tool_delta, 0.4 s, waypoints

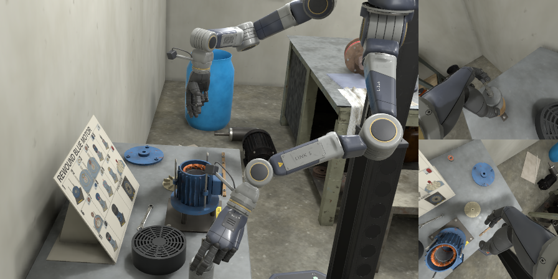R -11 609 1493, 15 82 -55, -27 57 78, 43, tips 15 18 125, 24 75 125, 6 76 125, -10 40 66, -22 39 60. L 25 744 921, -37 92 11, 28 0 96, 73, tips 15 -3 125, 24 -90 125, 7 -92 126, -10 -40 66, -22 -39 59. Base. Camera 898, 2 43 90, 100 -5 0

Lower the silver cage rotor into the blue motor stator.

R500500500500500500501t500500500i500501500m500501500r500500500l501500500 L491500523500500500499t500499500i500499500m500501500r500500500l501500500 B500500500
